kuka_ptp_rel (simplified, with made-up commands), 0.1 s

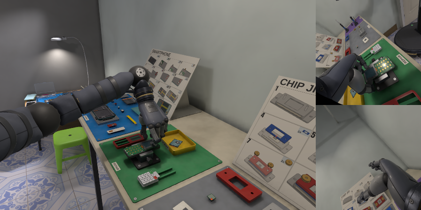R joints 39 45 -41 133 -18 -42 142, 531 -84 284, 52 85 9, 76 -51 41, 96, tips 15 -12 123, 21 106 124, 4 106 125, -13 107 122, -28 104 102. L joints 39 69 -16 67 103 -104 -83, 457 527 44, 0 0 -100, -23 97 0, 18, tips 17 -22 106, 17 -68 107, 6 -44 74, -10 -40 66, -21 -39 59. Torso joints 554. Camera 314 -10 406, 28 88 -38, 95 -30 1

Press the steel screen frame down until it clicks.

L: GRIP(14.4)
